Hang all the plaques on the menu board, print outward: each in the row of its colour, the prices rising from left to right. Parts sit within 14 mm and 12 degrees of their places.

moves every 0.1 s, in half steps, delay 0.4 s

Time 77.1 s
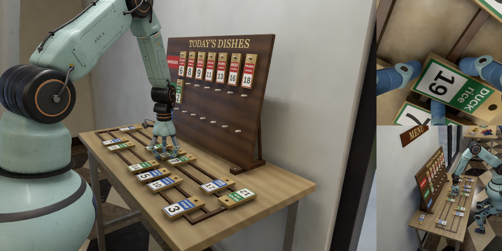C517 R479606495500600499582501557048t500471645i529516646m471515646e460468456

R564436459538504470500m520492493
R572438457537506466500
R580440453532508461500
R578444454530508458500
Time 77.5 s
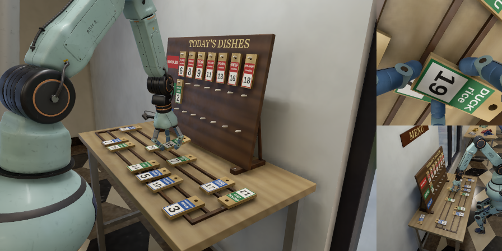C517 R485592492511597520581479555047t500471645i529516646m471515646e457455443

R581450457527508455500
R584452458524510454500
R586456461521510453500
R588458465519510453500
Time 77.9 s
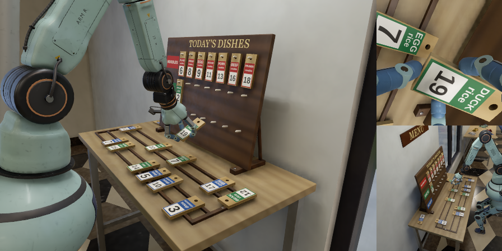C517 R501578483535583544573447542047t500471645i529515646m471515646e455447430

R591464472516510452500i480492493m520492493
R592470478515510450500
R572482493513506460500
R549494504509504473500
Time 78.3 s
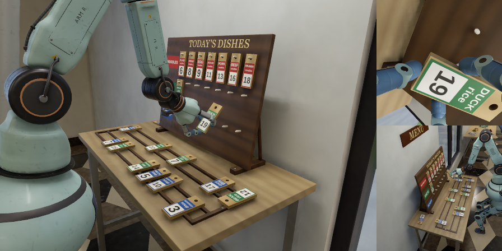C517 R519567474562558554553419526047t500471645i529515646m471516646e460448426

R525500505504502485500
hold
R501500502501500497500
hold
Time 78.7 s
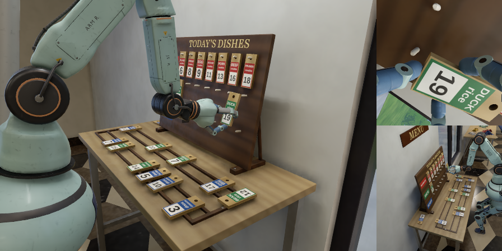C517 R538560470579528554524404515047t500471645i529516646m471516646e473457428

hold
R507500505501500502500
R516502510503500501500
R521504514t500510497i479493493m520493493
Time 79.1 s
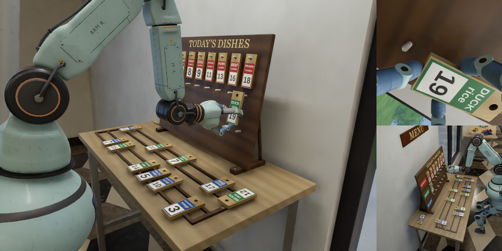C517 R541559470581522554518402513047t500471645i529516646m471516646e476461430

R524504517
R521504516
R518502513
hold
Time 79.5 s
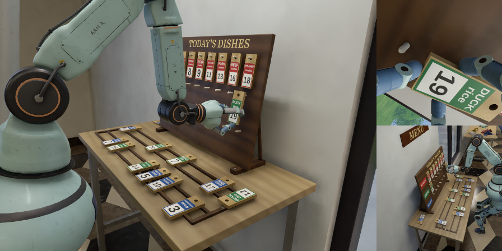C517 R543560471581521554518402512047t500471645i529516646m471516646e477461430

R504500503
hold
hold
R499500498t500507498i484494495m516495495
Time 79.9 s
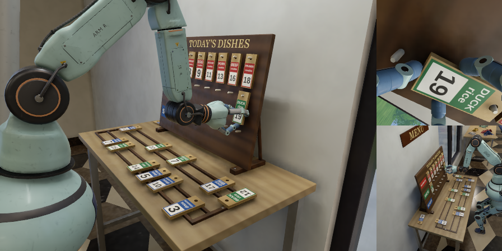C517 R548560475581521554518402512047t500471645i529516646m471516646e478463431

Rt500502500i494498499m506498499
R496500497t500499500i501501500m499500500
R493500495t500497500i503502500m497502500
R483498488501500502500t500495500i504503500m496503500
R471494479504502507500t500480500i515509500m486509500
R467494465515512530500t500482500i512508500m488508500
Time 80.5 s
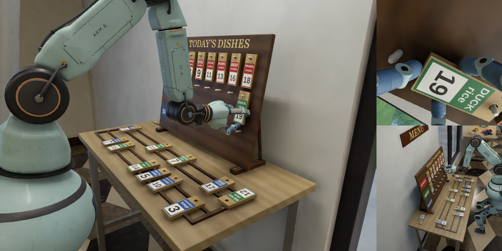C517 R548560475581521554518402512049t500470646i530516646m470516646e478463431

R469498455530524554500t500487500i509505500m491506500
R478504448536534563500
R489508443538540562500t500499501
R496514444536544558500
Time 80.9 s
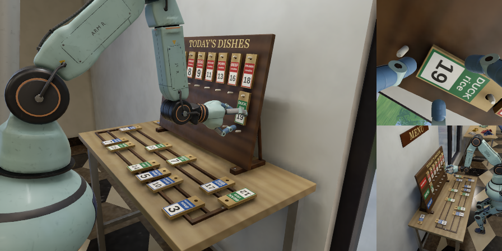C517 R544560472581523554520403510061t500464646i535519646m465519646e477461430

R501516444536548558500
R504520446536552554500
R509522446535556552500
R511524450534560550500
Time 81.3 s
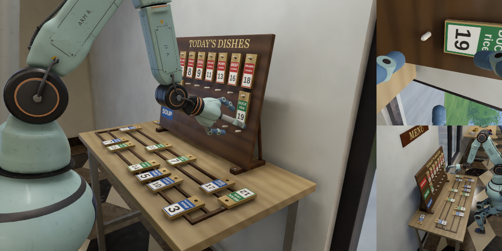C517 R539562459578547542560425473083t500451646i543524646m457525646e467451423

R512526452533562548500
R511530454530564546500
R512532453527566545500
R514534457526568543500
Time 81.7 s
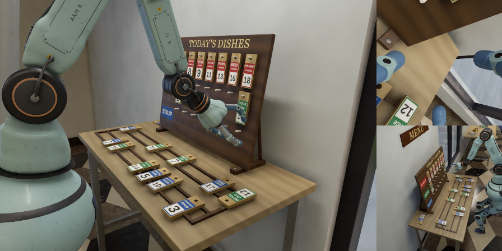C517 R540567447569567528563463432084t500450647i543524646m457525646e463446418

R515536459525570541500
R512536465522566538500
R512536467517562534500
R512540470513564534500
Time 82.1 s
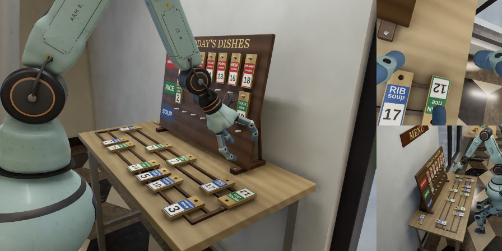C517 R541573438556581517535495406084t500450647i543524646m457525646e464447416

R512548471512570537500
R511552477510574538500
R511556481506578539500
R508550489504568534500
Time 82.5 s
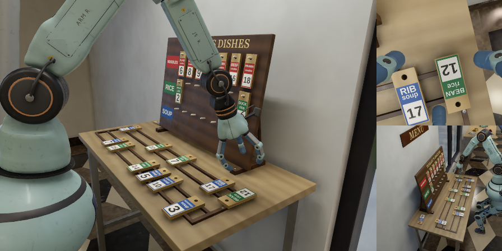C517 R544581431537593508484514402084t500450647i543524646m457525646e472452415

R504538496501548524500
R501522497500528513500
Ri500501500
hold
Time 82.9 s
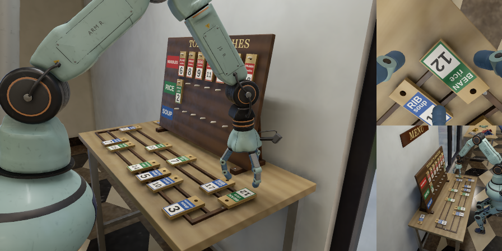C517 R545593425508600500427506432084t500450647i543524646m457525646e484462416

hold
R500520500t500512500i490494500m510494500
R498538501
R498540501t500512499i490494500m511494500
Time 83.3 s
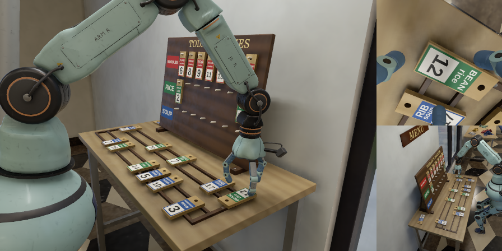C517 R545597424499600500416499446084t500450647i543525646m457525646e490469416

R501530502t500511499i490494500m510494500
R500520500t500505500i492495500m505497500
R502510499t500504500i496498500m504498500
R500506500i497499499m504498499
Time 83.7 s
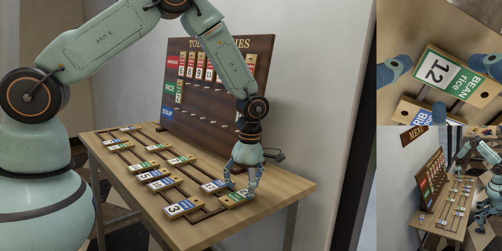C517 R545602424499600500416499446065t500460647i536521646m464520646e492471416

Rt500508497i490495496m512494496
Rt500513496i482491494m519490493
Rt500514495i481490493m521490492
Ri481491493m520490493
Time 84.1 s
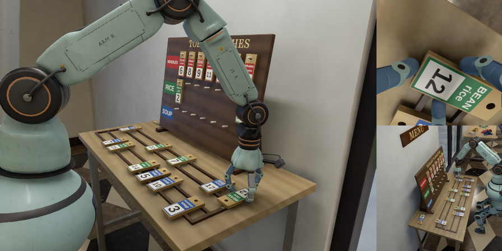C517 R545606425499600500416500446053t500467647i530517647m469517647e494474417

hold
R500496500
R498478501501494497500
R495460507502482490500
R483442529503458479500
R470432551503434470500
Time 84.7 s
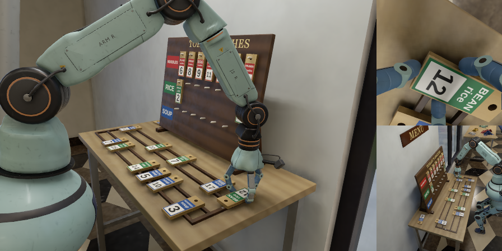C517 R545606425500600500416500446049t500470645i529516646m471516646e494475417

R461436564500422464500i480492493m520492493
R459446570497420463500
R459452574492420462500
R457454580488420459500
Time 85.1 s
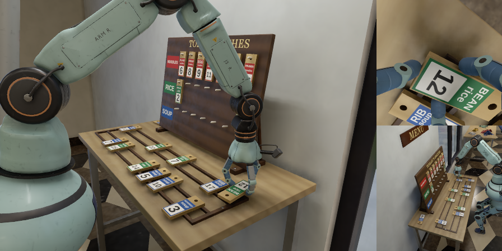C517 R545600426505600501422505437048t500470645i529516646m471515646e488467417

R457460580487424460500
R460462576482430460500
R461464578478430457500
R461466578478430455500
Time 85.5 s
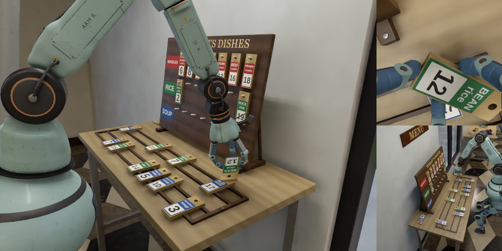C517 R536586442532594511481518404048t500470645i529516646m471516646e472454420

R462468580477432454500t500511497i480493493m521493493
R462470580474436453500
R463470579470438450500
R465470578469440448500
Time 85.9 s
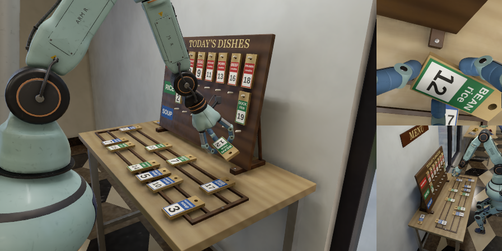C517 R528577459550584522538502407048t500470645i529516646m471516646e462448424

R464472581468444445500
R466474584468448440500
R469474585467454438500
R472476583467458438500i479493493m522493492
